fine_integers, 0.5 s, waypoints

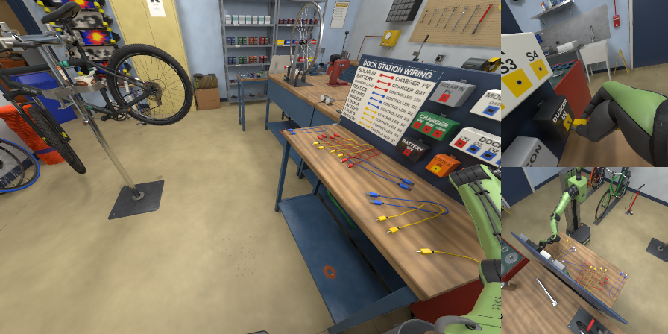R 272 -821 96, 3 -75 -66, -100 -4 1, 2, tips 16 35 124, 16 58 124, 7 45 63, -10 43 56. Base. Head -8 39. Camera 135 -13 527, 76 -11 -63, -15 -99 0
27229,-82102,9586,17577,-16773,7916,158,1607,3470,12375,1591,5787,12433,693,4467,6266,-1003,4295,5565,0,0,0,-1478,6877

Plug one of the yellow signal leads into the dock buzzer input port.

27340,-82627,9685,17589,-16849,8042,0,1807,5303,11681,1912,3989,11665,690,4469,6283,-1005,4292,5572,-6,0,5,-1478,6877
